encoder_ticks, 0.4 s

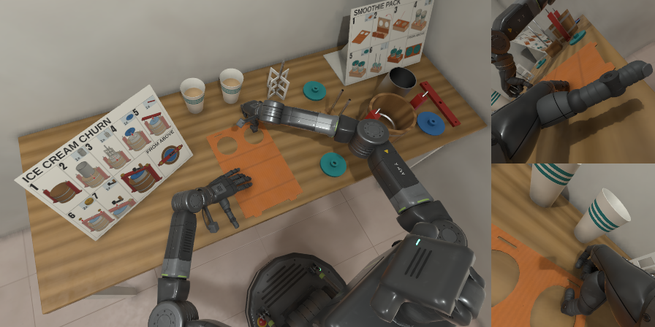R joints 92 23 -89 60 -125 63 -122, 719 -176 7, -1 0 -100, 98 -21 -1, 26, tips 16 18 107, 16 75 107, 6 44 74, -10 40 66, -22 39 60. L joints 73 35 -70 82 111 -61 -61, 524 55 -18, 0 -25 -97, 5 97 -25, 96, tips 123 -11 37, 24 -127 113, 4 -136 116, -15 -125 113, -38 -123 85. Torso joints 190. Base. Camera 286 268 949, 29 -31 -90, -62 -78 8
3096,2313,1041,2731,626,2769,655,26,16,18,107,16,75,107,6,44,74,-10,40,66,-22,39,60,2877,2444,1256,2977,3313,1359,1350,96,123,-11,37,24,-127,113,4,-136,116,-15,-125,113,-38,-123,85,190,0,0,2048

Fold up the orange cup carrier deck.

3082,2310,1036,2723,617,2753,661,27,16,18,107,16,76,108,6,43,75,-11,40,66,-21,38,59,2884,2439,1240,2975,3293,1354,1367,96,124,-11,37,24,-135,106,3,-133,118,-15,-127,113,-38,-123,86,190,0,0,2048
